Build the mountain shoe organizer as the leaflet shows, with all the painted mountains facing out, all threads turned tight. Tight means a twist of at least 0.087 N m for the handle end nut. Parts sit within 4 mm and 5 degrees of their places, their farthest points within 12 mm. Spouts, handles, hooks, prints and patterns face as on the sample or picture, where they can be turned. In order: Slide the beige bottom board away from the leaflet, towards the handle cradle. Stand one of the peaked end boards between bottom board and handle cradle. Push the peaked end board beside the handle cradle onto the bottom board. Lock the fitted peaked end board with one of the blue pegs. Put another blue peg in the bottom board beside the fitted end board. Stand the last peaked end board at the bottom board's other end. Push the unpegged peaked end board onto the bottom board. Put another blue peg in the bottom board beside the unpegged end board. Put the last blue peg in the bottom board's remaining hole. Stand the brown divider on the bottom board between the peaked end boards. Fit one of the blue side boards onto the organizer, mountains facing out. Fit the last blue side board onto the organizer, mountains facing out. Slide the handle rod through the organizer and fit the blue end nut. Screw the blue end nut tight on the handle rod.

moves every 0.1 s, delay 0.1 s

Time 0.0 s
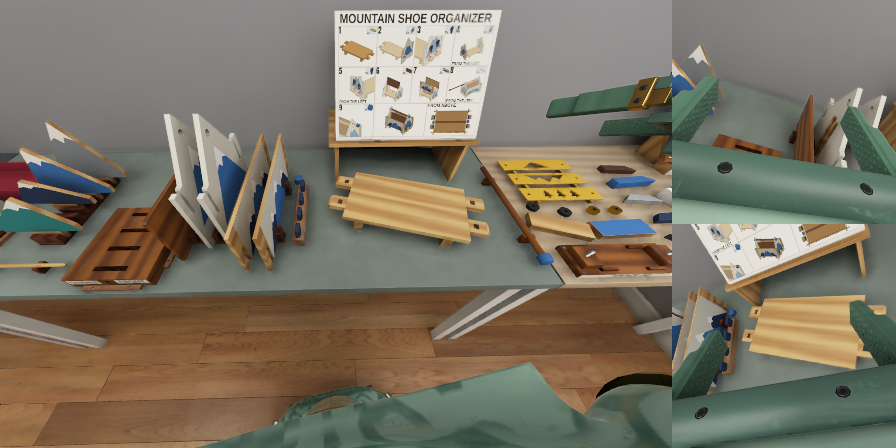C551 R585536325472551581594530514110e628573260 L375539308490511599599495511110e382585204

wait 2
R500499500500500501500
R499497502501501502500
R498495503502501504500e501500498
R498494504502501506500e501500496
R498492506503502507500e501500497 L500499499
R498490508504503508500e501500498
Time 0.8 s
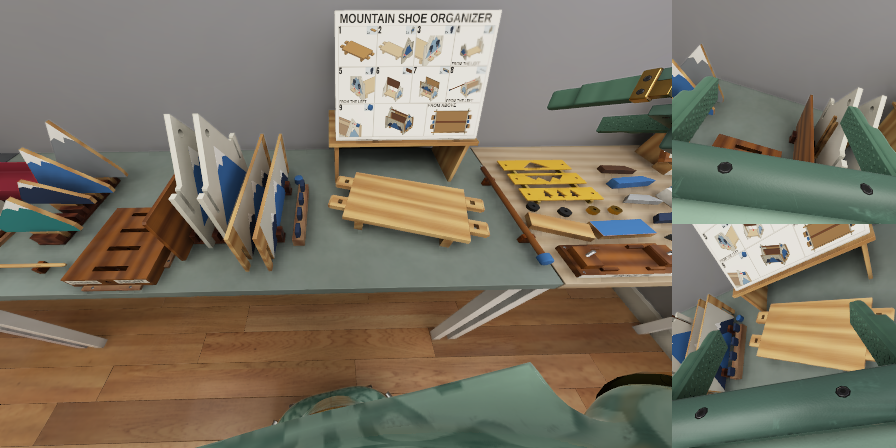C551 R585535326470547583593536513110e628573259 L375539308490511599599495511110e382585204

R497488509505503510500e501501497
R498485510507503511500e501501496
R499482510508503512500e501501495
R500479511509503513500e501501495
R501476512511503513500e501501495
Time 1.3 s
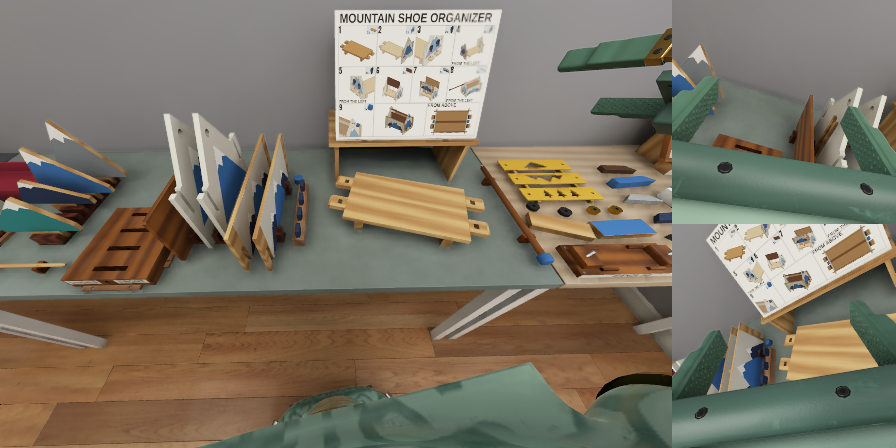C551 R584527331467532589585551513110e629572257 L375539308490512599599495511110e382585204

R502474511513503512500e501501495
R503470510515502512500e501501494
R504467509517501512500e501501494
R505465506519501512500e500501494
R505463502520501511500e501501493
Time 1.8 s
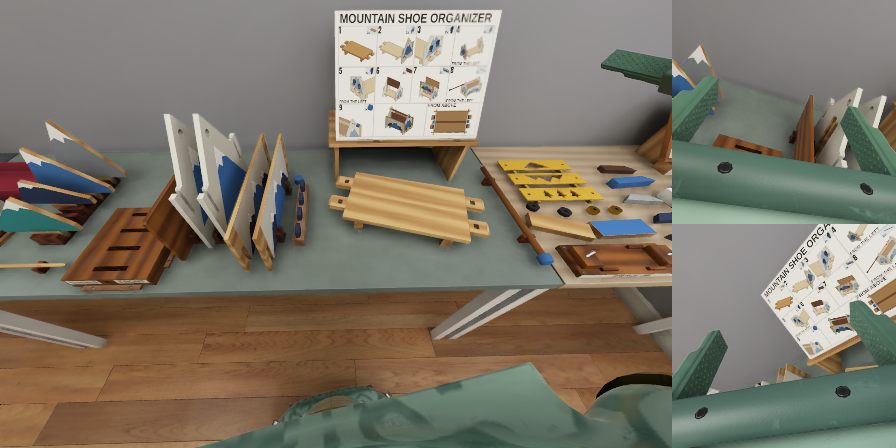C551 R585512338467501594572565525110e630571254 L375539308490511599599495511110e382585204

R505463498522500509500e501500493
R504462493524498507500e501500493
R501464488524497504500e501499493
R498466483525496502500e502499493
R494470478526494500500e502499493
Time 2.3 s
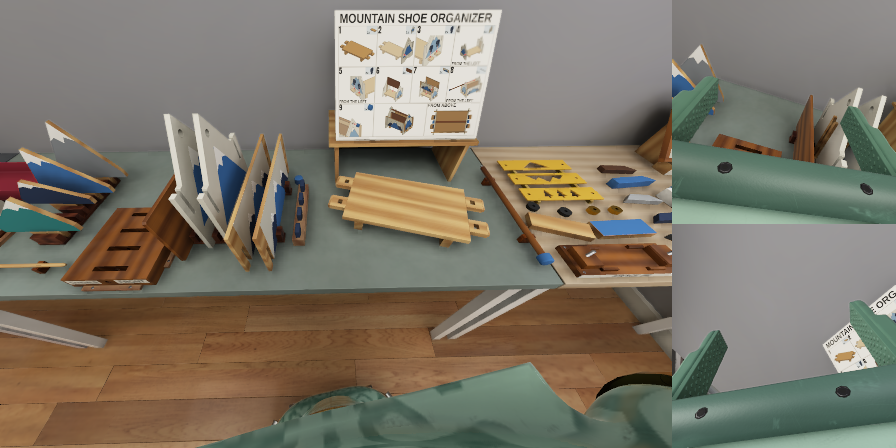C551 R587492336468458585562559552110e631571250 L375539308490511599599495511110e382585204

R490475473526492498500e502499492
R487480468525491495500
R484486464525490492500
R481493460524489490500e501498494
R478501457523488486500e501499494
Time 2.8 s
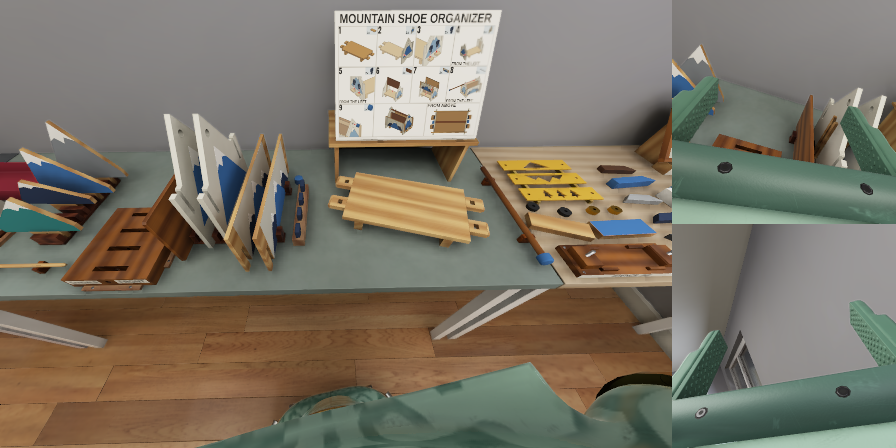C551 R581479321453428551554522581110e632569246 L375539308490511599599495511110e382585204

R476510456521487481500e501499494
R476519458518488477500e501497493
R478528464514490474500e502497492
R481535471510492472500e502498493
R485540481505495471500e502498492
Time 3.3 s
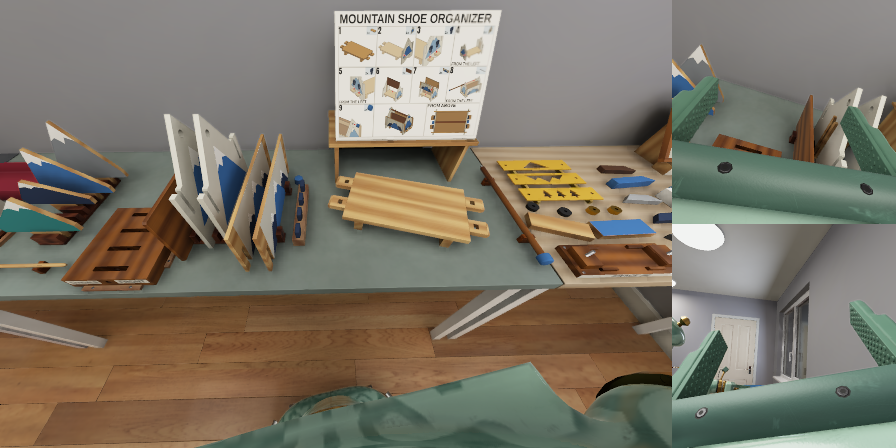C551 R568487298420442513533474591110e633568242 L375539308490511599599495511110e382585204

R491543489500499471500e501496492
R497545495496502471500e501497492
R503545500494505472500e500497495
R509543505491507473500e501498495
R514541507488510475500e501497495
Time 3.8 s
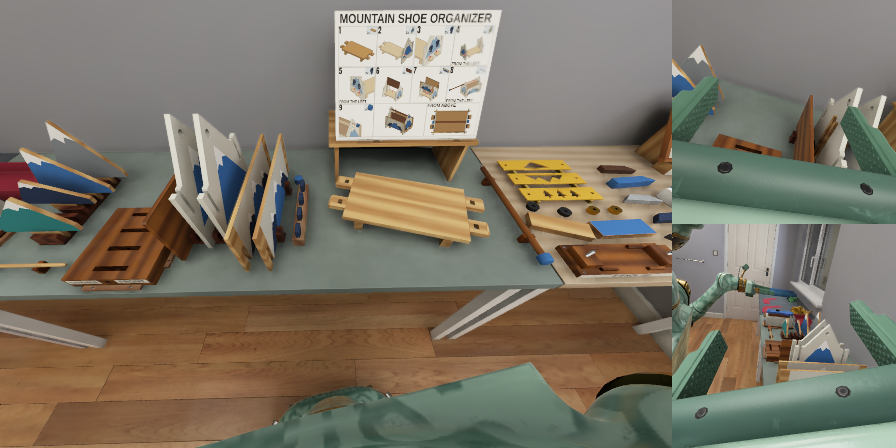C551 R564511293401491512515464592110e633568237 L375539308490511599599495511110e382585204

R518538508487512477500e501497495
R522534508487513480500e500497496
R524530508487514482500e501496494
R525526506487514485500e501496495
R524521505487514487500e501498497
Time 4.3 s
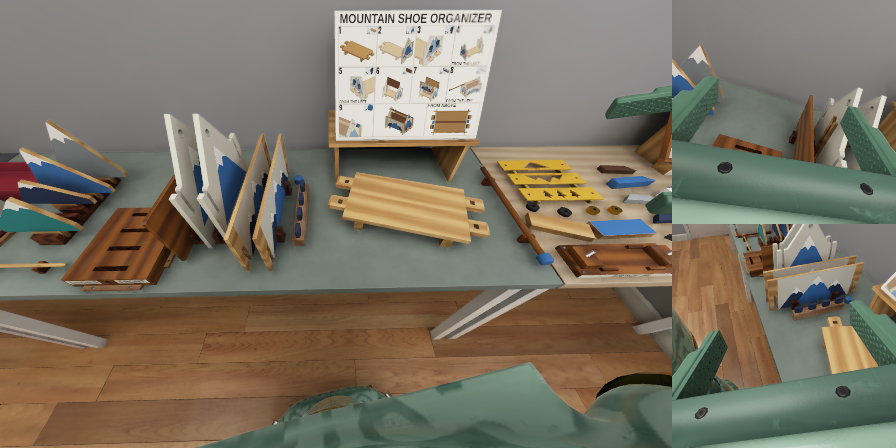C551 R574531297411535530525481595110e633567234 L375539308490511599599495511110e382585204

R523518504488514489500e501498497
R521515502489514491500e500499498
R519511501491513493500e500499497
R517509501493511495500e500498496
R514507500494508496500e501498497
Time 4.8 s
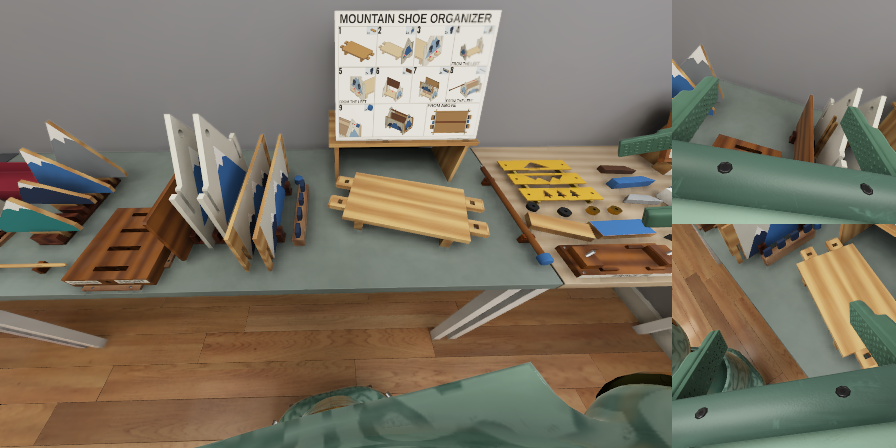C551 R587541299429558541547495588110e633567232 L375539308490511599599495511110e382585204

R510505500495507497500e501497498
R507503500496505498500e500500501
R504502499e500500500
hold
R500499500500501500500
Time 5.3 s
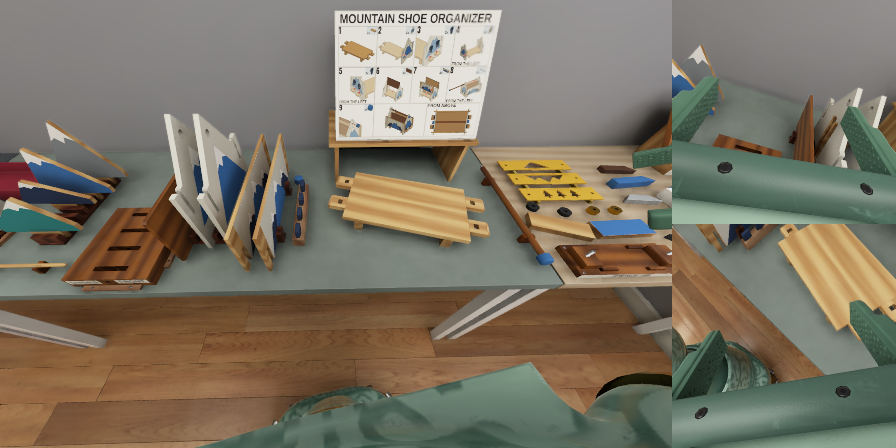C551 R592544299437564543557500582110e633566231 L375539308490511599599495511110e382585204

hold
hold
R501509505500498500460
R502519511500497500460
R504530518500496500460
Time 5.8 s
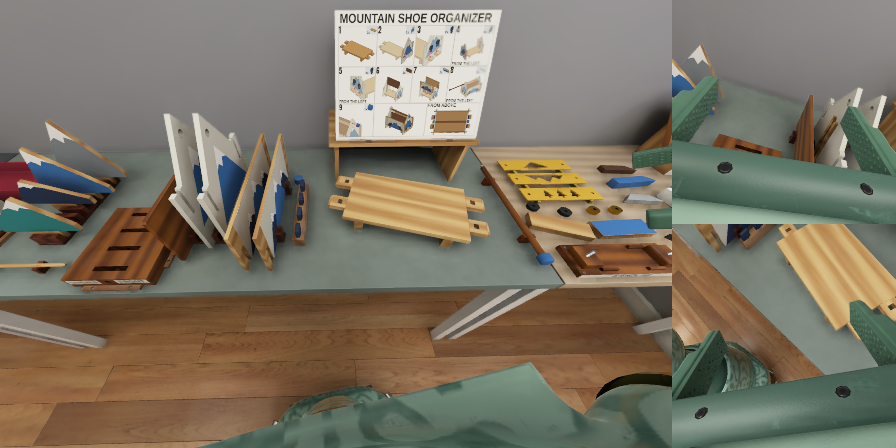C551 R592545300436564543556500583110e633566231 L375539308490511599599495511110e382585204

R506539523500494500486
R507543526500494500500
R507544527500494500500
R507545527500494500500
R507544526501494500500
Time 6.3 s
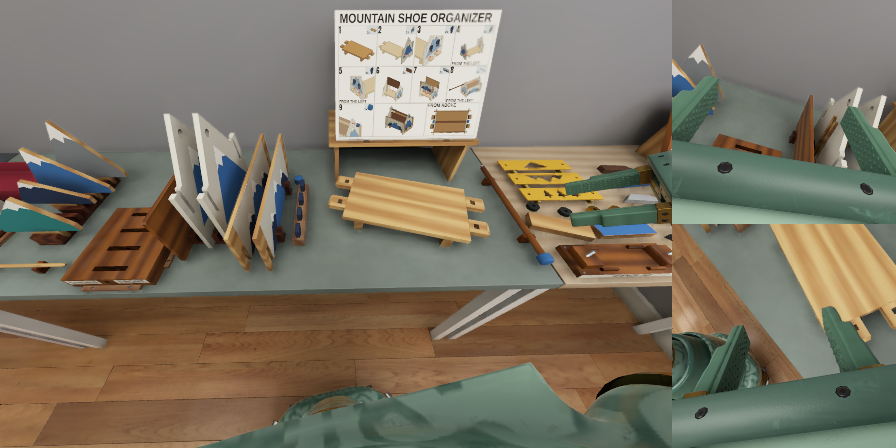C551 R595566313432564536547501588066e632568231 L375539308490512599599495511110e382585204

R506544526501494500500
R506544527500494500500
R507544527500494500500
R507544528500494500500
R506544527500494500500
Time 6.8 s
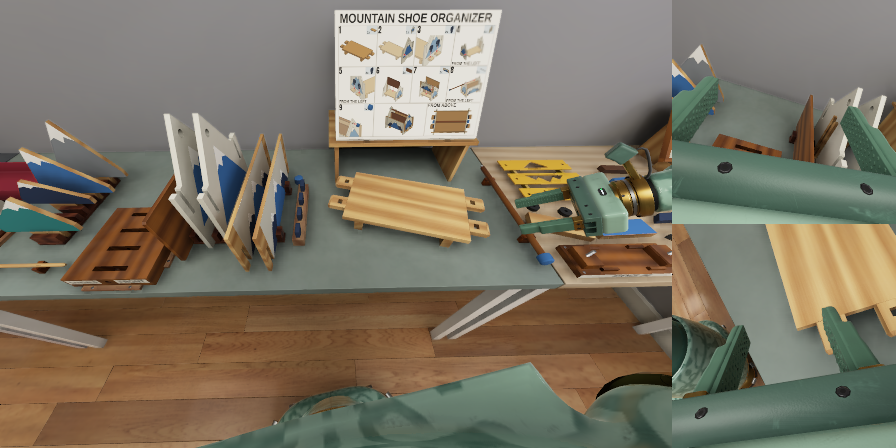C551 R599591328427563527536501593066e634565241 L375539308490512599599495511110e382585204

R506541525501494499500e496498536
R506532521501496499500
R505522515501498499500
R502511508501499499500
R500503503
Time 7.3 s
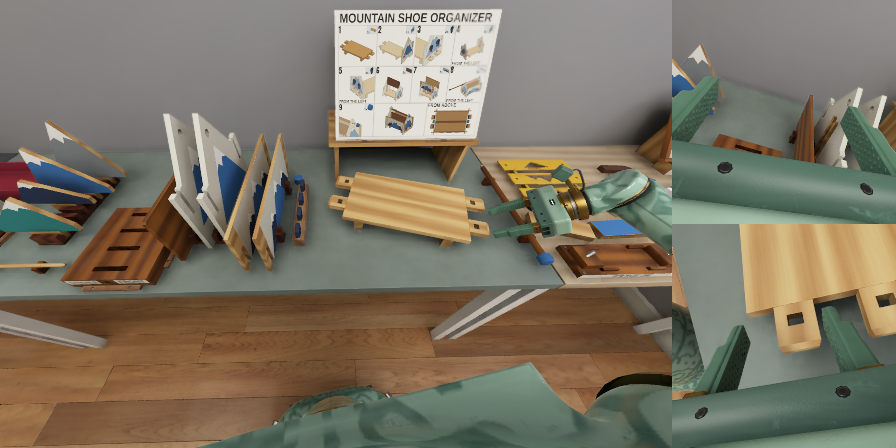C551 R602611340425563520527501596066e632565258 L375539308489512599599495511110e382585204

R500500501500500500500
hold
hold
hold
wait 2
R500498499
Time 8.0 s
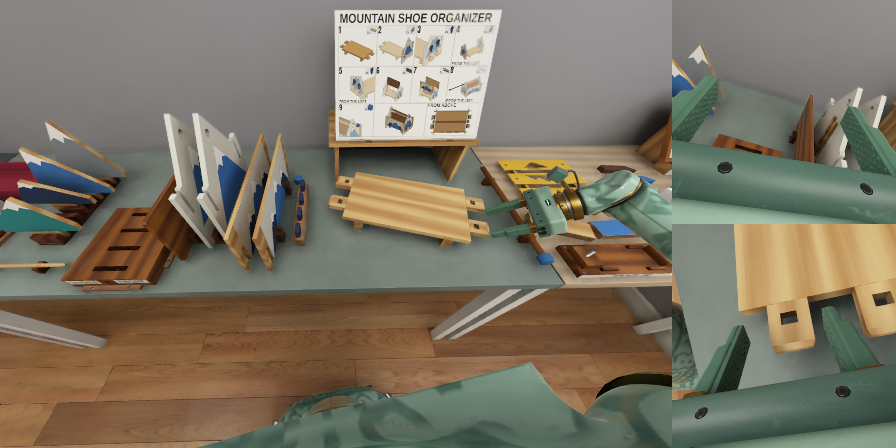C551 R602612341425563520526501596066e631566259 L375539308490511599599495511110e382585204

hold
hold
hold
R498505501
R496511502
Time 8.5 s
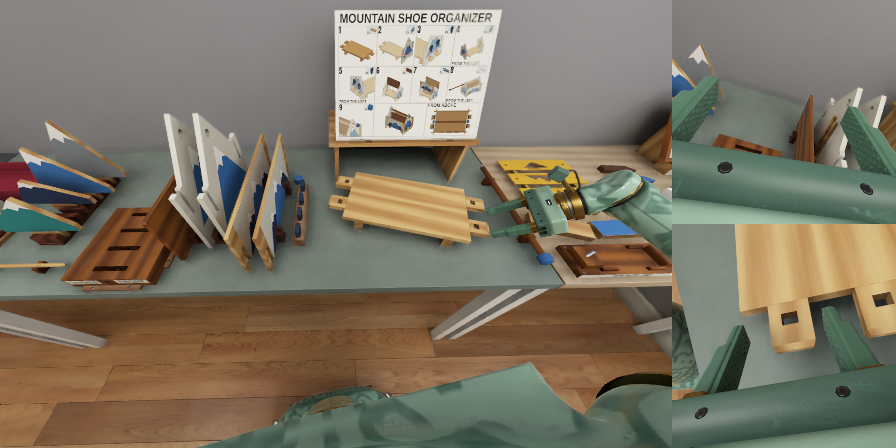C551 R602611340425563520526501596066e631565259 L375539308490512599599495511110e382585204

R494516503500501500500
R492520503
R493517503
R495512502
R498506501500501499500
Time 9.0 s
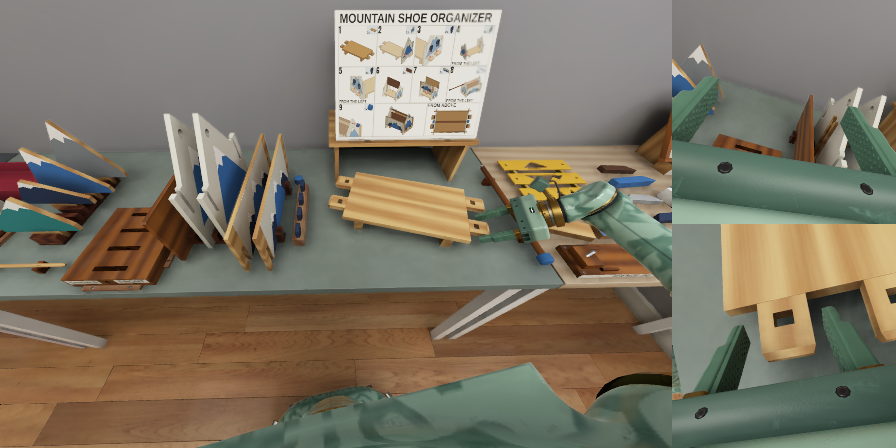C551 R599620342425563520527501596066e629571261 L375539308490512599599495511110e382585204

hold
R500500500
hold
hold
hold
R500499500500500500460
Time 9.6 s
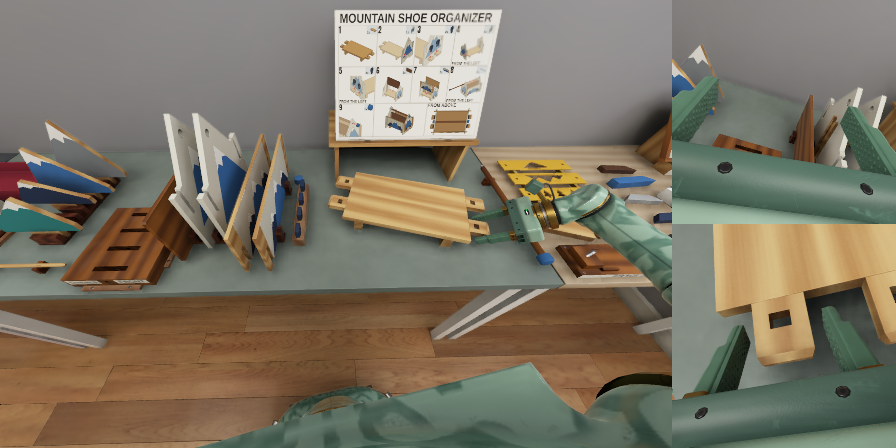C551 R598622342426564521528501596066e628572261 L375539308490512599599495511110e382585204

R500499500500500500460
R500500499500500500460
R500500499501500500490
R500500499501500500490
R500500500501500500490
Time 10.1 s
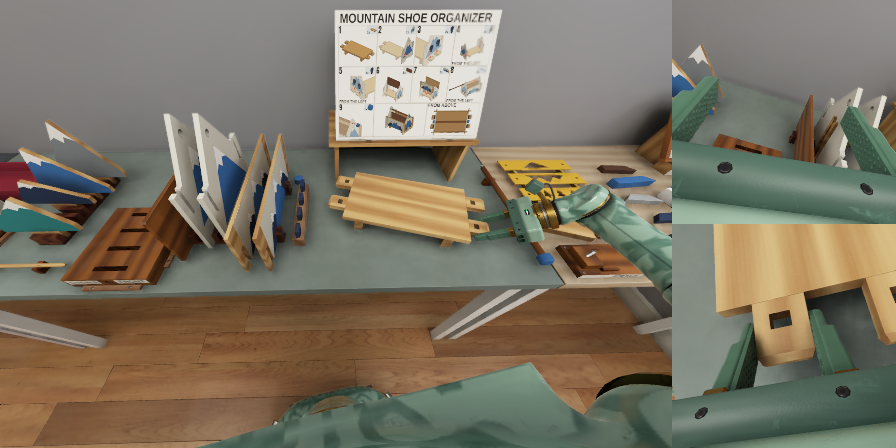C551 R598622342426564521528501596044e628572261 L375539308490511599599495511110e382585204

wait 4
R508499498500496500500
R516498495500492500500
R519498494500491500500
R520498494500491500500
R520499493500490500500
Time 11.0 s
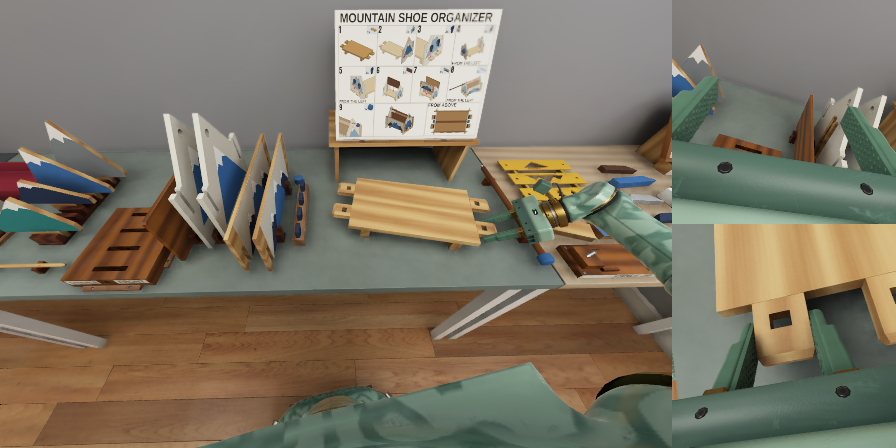C551 R604621341424564514519500598044e628570264 L375539308490512599599495511110e382585204

R520499494500491500500
R519500495500492500500
R516500495500493500500
R509500497500496500500
hold
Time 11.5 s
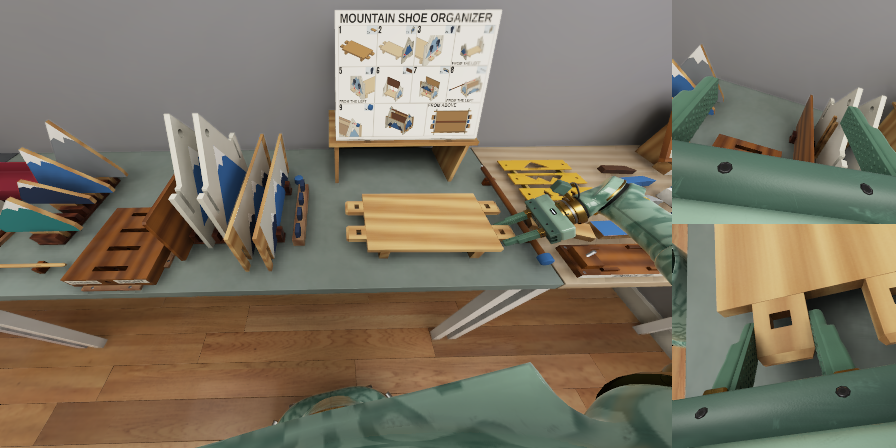C551 R614621337423564501502500600044e625567274 L375539308490512599599495511110e382585204

hold
hold
R500500499500499500522
hold
hold
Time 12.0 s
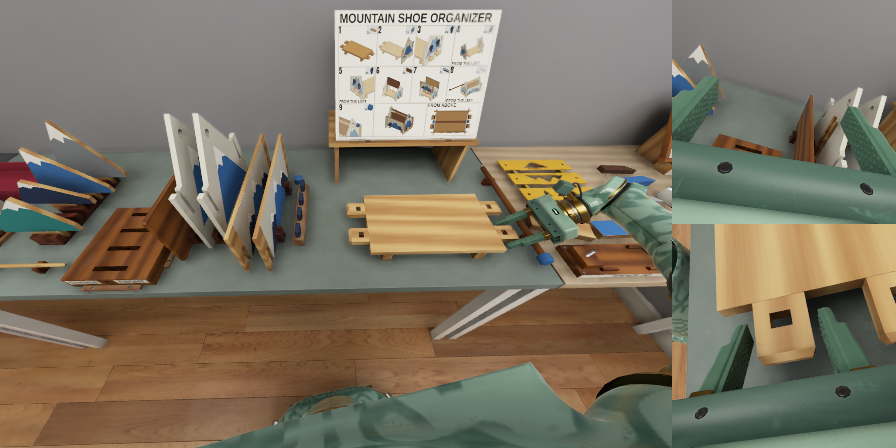C551 R615622337423564501501500600066e624567275 L375539308490512599599495511110e382585204

R500500500500500500500
hold
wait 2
R503488499 L504501504498500500460
R506475499500501500500 L510502511496501500460
R505467499500502500500 L518504520492502500460
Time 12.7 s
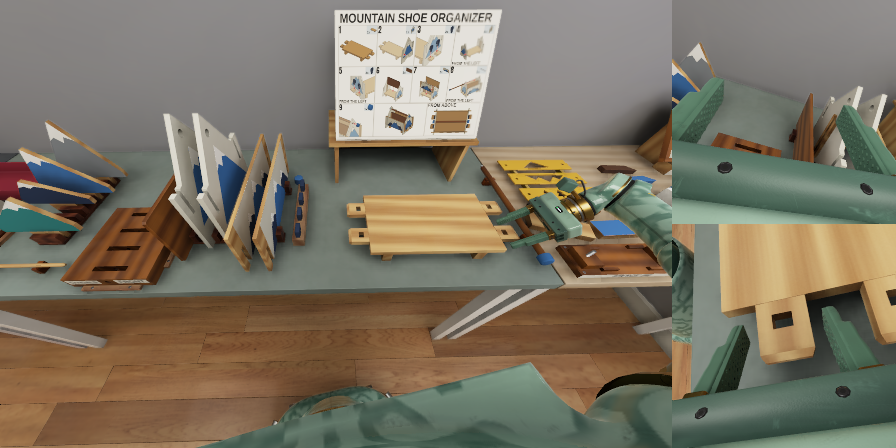C551 R616618337423564501501500600066e625566275 L376539310490514599599495511086e381584204

R501462499500504500500 L526507528489503500469
R493458498500507500500 L531508532487503500500
R486457496500510501500 L532508533487503500500
R485464495500509501500e516453477 L526507527489502500500e478441522
R487472497500506501500e509439492 L518505519492502499500e488456518
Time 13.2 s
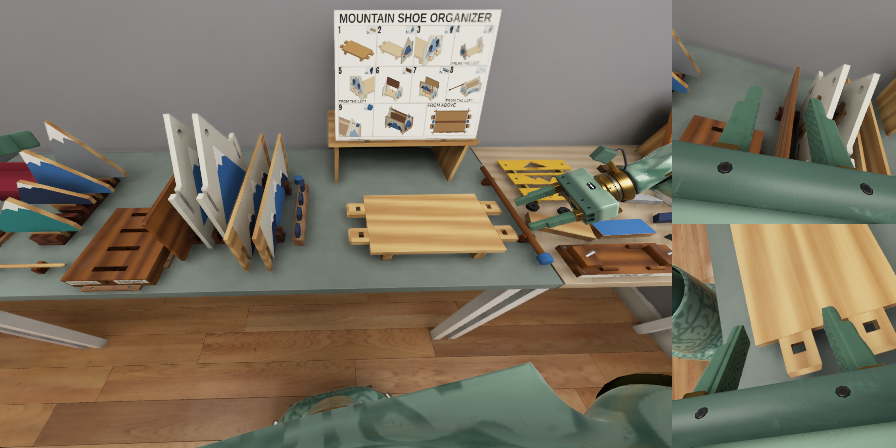C551 R612597336424564510513500599066e634552263 L391544326494534594600498507040e368563216

R488477498500506501500e501436501 L514504516493502499500e497484525
R489477499500507501500e497447499 L515504517493502500500e503505535
R487469498500509501500 L522504524492502500500
R484460496500510500500 L530504531491502500500
R482456495500511500500 L533503535491502500500
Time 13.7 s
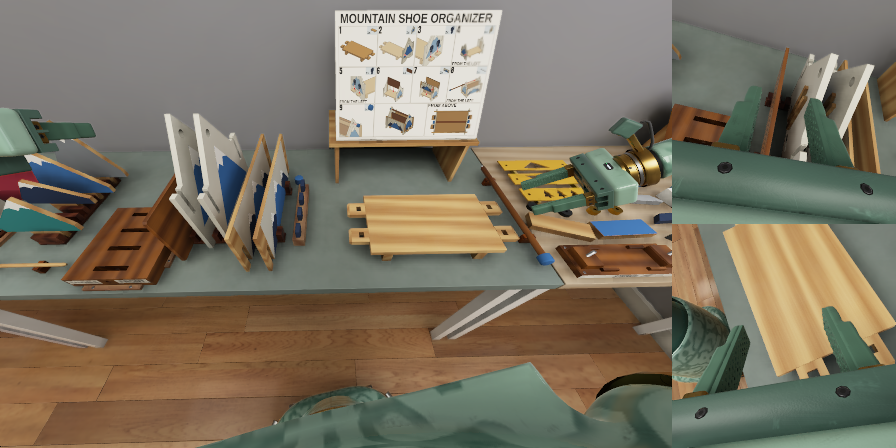C551 R605581336426564520526500597066e635521260 L402547337496548588600499505040e367555234

R481455494500512500500 L534502535492502500500
R481455492500512501500 L534501535494502500500e518484546
R481455491500511501500 L532502535495501500500e516475538
R480456490500511500500 L531505534495501499500e518475534
R480457491500511500500 L530509533494501499500e520477532
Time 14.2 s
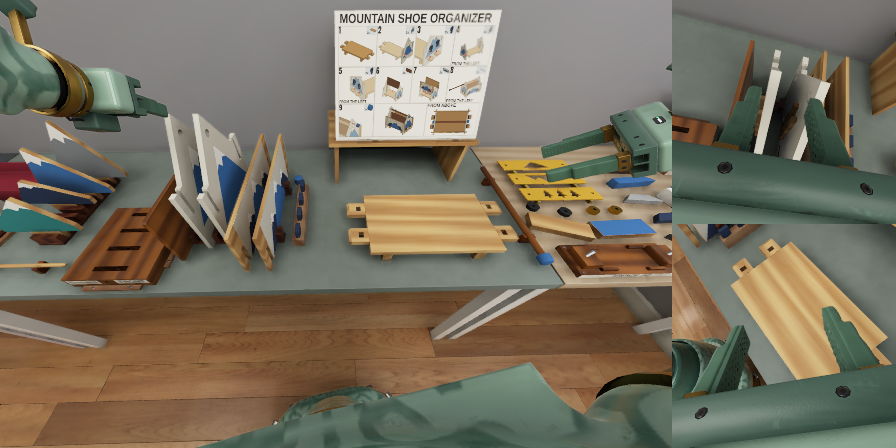C551 R594557332432564536547500588066e628498246 L420549357498560580600500502040e378550262

R484464492500509500500 L526511528495501500500e519483526
R489474494500507500500 L521510523497501500500e516490519
R494486496 L512506513499501499500e509495510
R498495498 L504502504
hold
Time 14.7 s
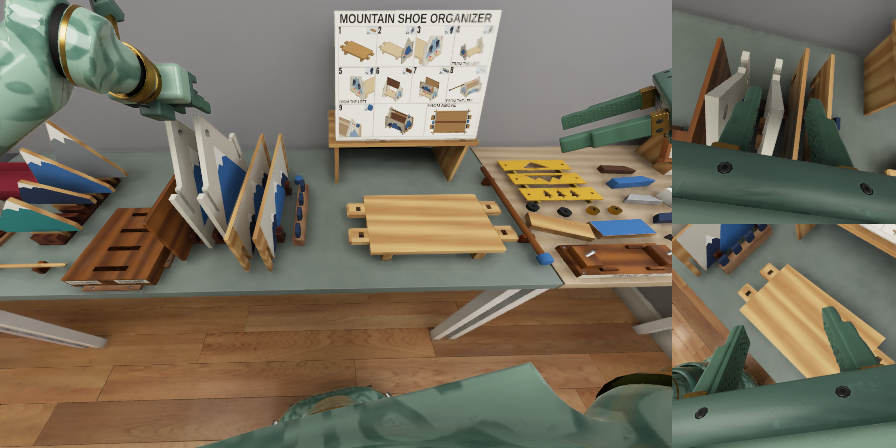C551 R587543329438564544558500581066e620486235 L431554369499565576600500501040e387542275

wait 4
L500499499
hold
hold
hold
L499502500
L499506501
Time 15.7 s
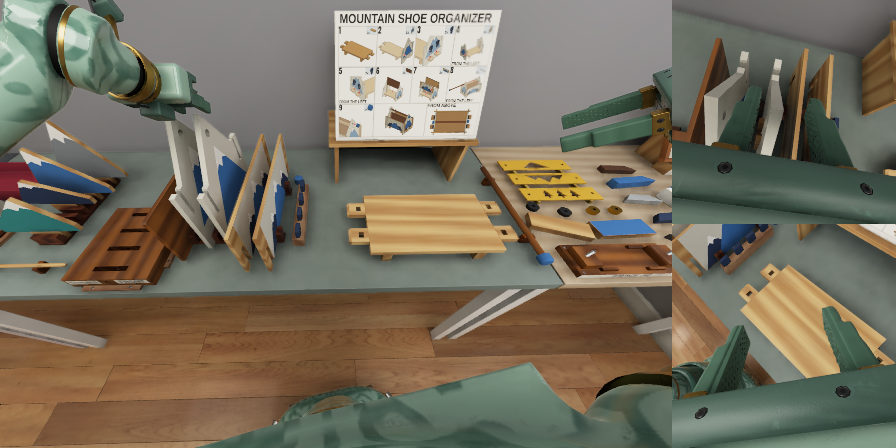C551 R587543329437564544558500582066e620486235 L431553369500565576600499501040e387542275

L499512503
L499518505
L499520506500499500500
L499522505
L499520505
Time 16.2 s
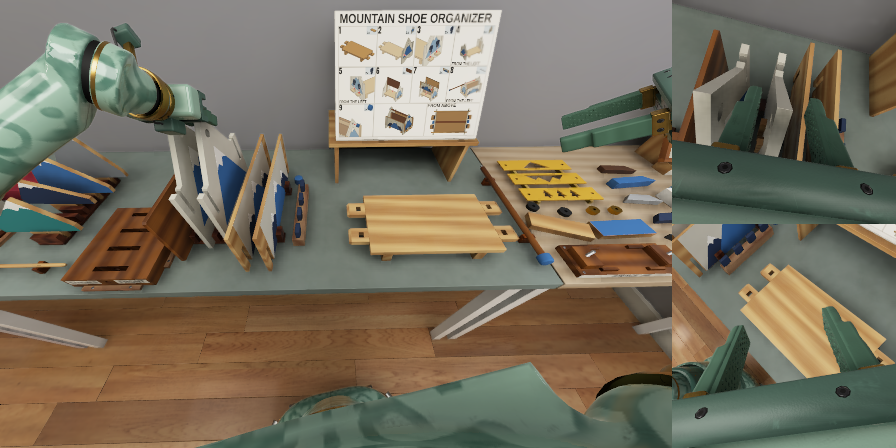C551 R587543329437564544558500582066e620486235 L430562371499565576600500501040e388546275

L499518505
L499513503
L499509502
hold
hold
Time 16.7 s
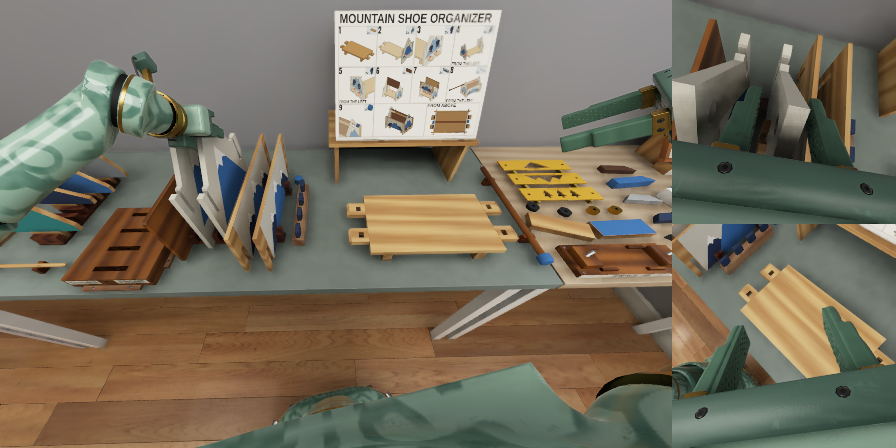C551 R587543329437564544558500582066e620486235 L430570373499565576600500502040e389551275

hold
hold
L500500499500500500460
hold
hold
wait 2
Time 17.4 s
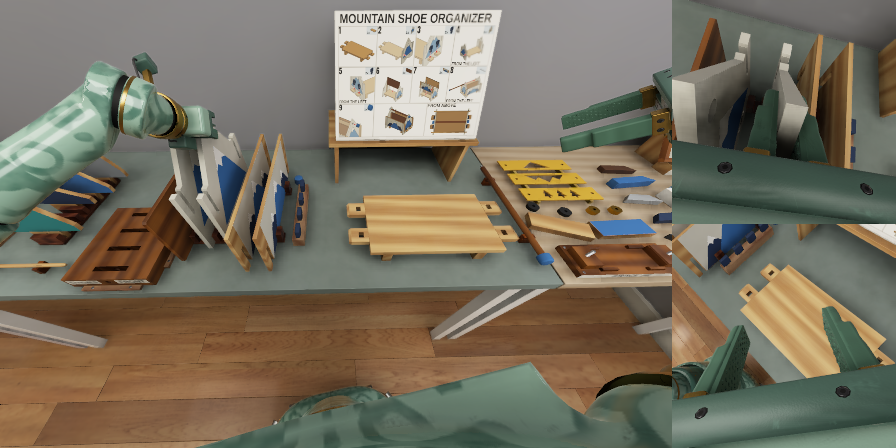C551 R587543329437564544558500582066e620486235 L430570373499565576600500502012e388551275

hold
L501489500
L501478500
L501466499500500500500
L501459498e499471503
L501452498501499500500e501466504
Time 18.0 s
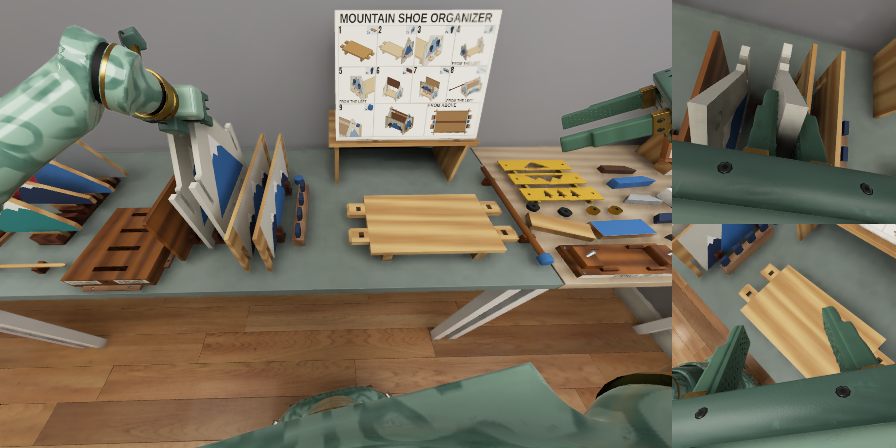C551 R587543328437564544558500582066e620486235 L430560373499566575600500502012e389546276

L501450499e504469504
L502449499501499500500
L504450499502498500500
L509456496
L517463493501499500500
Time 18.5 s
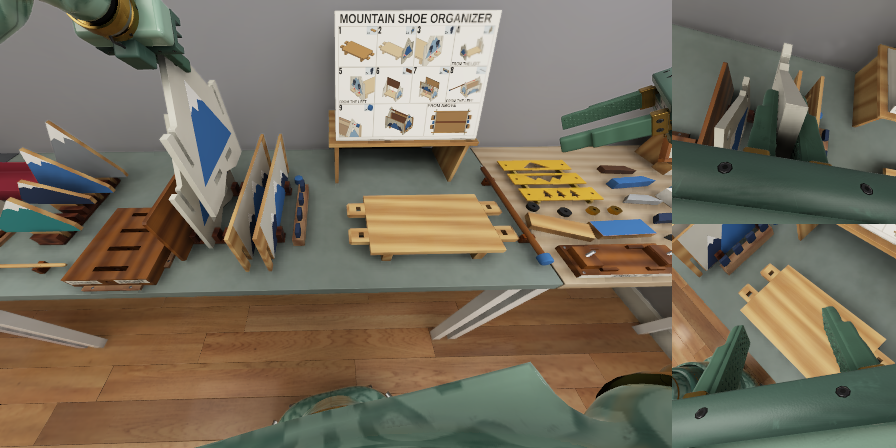C551 R587543329437564544558500582066e620486235 L431534373497566575600500504012e392529279

L527475490501498500500e512477504
L535485487501498500500e513478504
L542494483500499500500e515480505
L546498481500499500500e517479506
Re502503499 L547500481500499500500e522481507
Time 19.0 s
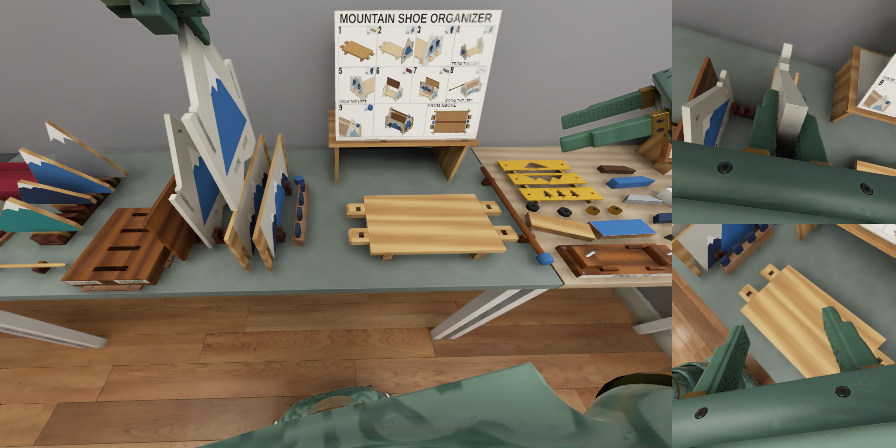C551 R587543329437564544558500582066e620486235 L449525366495565576600500508012e399516281

L547500481499499500500e524479506
L547500481499498501500e528479506
L547498481e532481507
R500499499 L548499481500499500500e532480504
L547499481500499500500e536480503
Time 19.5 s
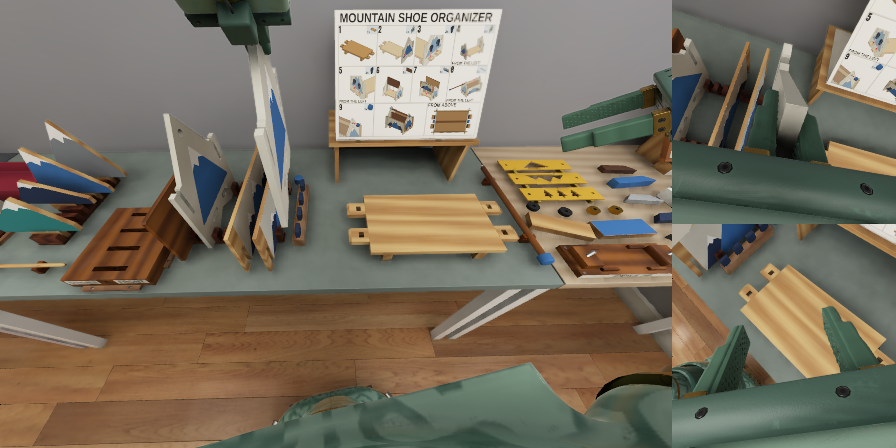C551 R587542328437564544558500582066e620487235 L476525356492565575599500511012e414505285

L546500481500499501500
L546500482500499500500
L545499483500499500500
L541499483500499500500e538486496
L530499487501499500500e528489495
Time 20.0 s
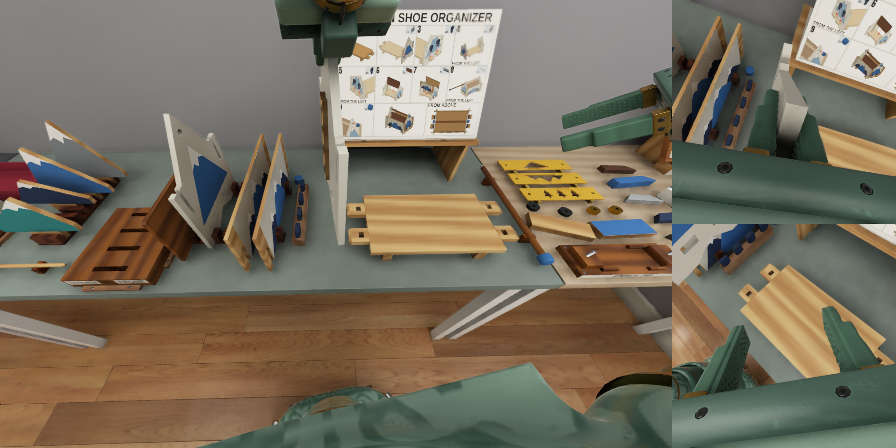C551 R587542329437564544558500582066e620486235 L501526346490566575599500514012e435498286

L518499492e517495497
L507499496e508497498
hold
hold
hold
hold
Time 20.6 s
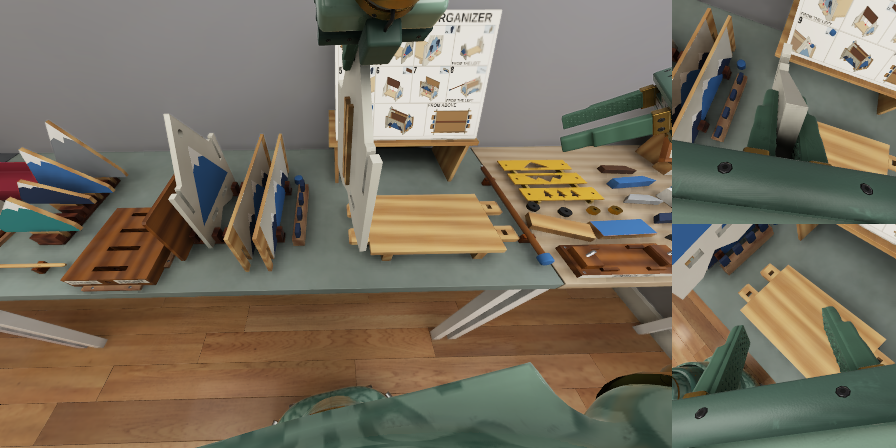C551 R587542329437564544558500582066e620487235 L508526343489565575599500514012e444494285

B500497499
B501492498
B501486496
B501480494
B501474493
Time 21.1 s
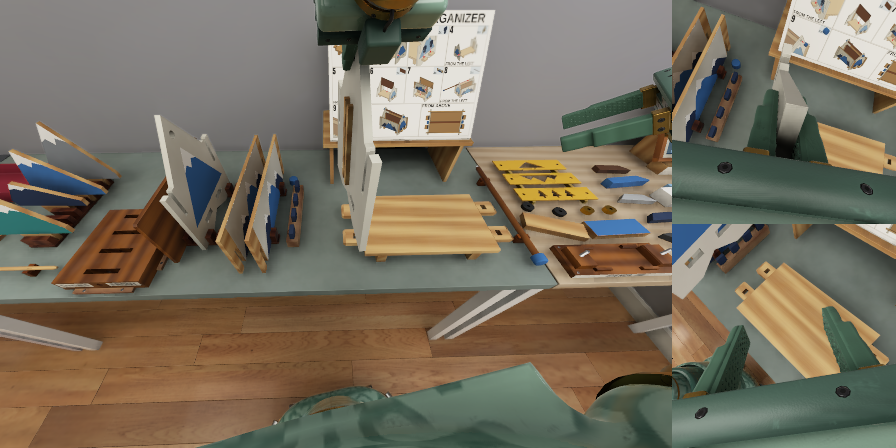C551 R587542329437564544558500582066e619486235 L508526343489565575599500514012e443494284

B502469492
B502465491
B502461490
B502457489
B502454487
